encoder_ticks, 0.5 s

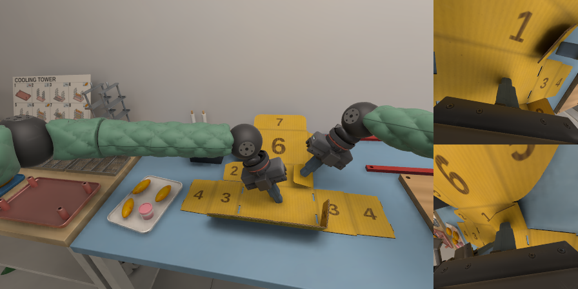R joints 82 45 -96 85 114 -61 26, 870 -199 847, -4 53 -85, 6 -85 -53, 0. L joints 77 23 -93 93 84 -57 74, 778 -129 815, 4 -43 -90, 8 -90 43, 0. Torso joints 645. Camera 304 -143 1310, 78 30 -55, 30 -95 -9
2982,2558,959,3012,3346,1356,2344,0,2929,2308,986,3107,3006,1394,2890,0,645

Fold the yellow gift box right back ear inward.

3024,2566,938,3030,3323,1328,2377,0,2922,2302,979,3100,3001,1396,2890,0,643
